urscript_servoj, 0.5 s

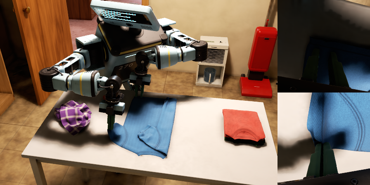R joints 131 61 -94 115 77 -95 94, 516 -343 870, 21 -23 -95, 66 75 -4, 2. L joints 130 3 -91 118 87 -81 76, 331 -84 852, 10 -15 -98, 65 76 -5, 18. Torso joints 302. Base. Camera 1541 -760 1813, -72 40 -56, 49 87 -1
servoj([2.2947, 1.0572, -1.6351, 2.0074, 1.3422, -1.6596, 1.6433]) # right
rq_move(250) # right
servoj([2.2771, 0.0473, -1.5908, 2.0603, 1.5105, -1.4082, 1.3252]) # left
rq_move(214) # left
set_torso([0.302])
set_base([0.000, 0.000, 0.0000])

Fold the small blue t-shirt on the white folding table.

rq_move(244) # right
servoj([2.2881, -0.0287, -1.6239, 2.0340, 1.4812, -1.4359, 1.3784]) # left
rq_move(167) # left
set_base([0.000, 0.000, -0.0001])
